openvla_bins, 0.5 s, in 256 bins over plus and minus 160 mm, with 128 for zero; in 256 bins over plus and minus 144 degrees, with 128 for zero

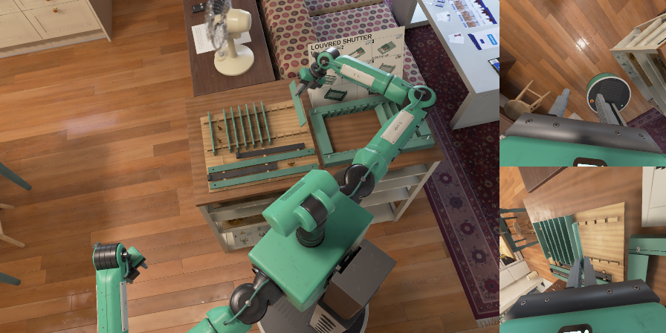R 206 -313 1637, -48 50 72, 86 11 49, 6. L -369 347 1258, 10 46 88, 68 -68 28, 52. Base. Camera 1504, -10 -46 -88

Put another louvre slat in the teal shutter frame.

197 137 128 128 128 128 0 128 128 128 128 128 128 121 128 128 128
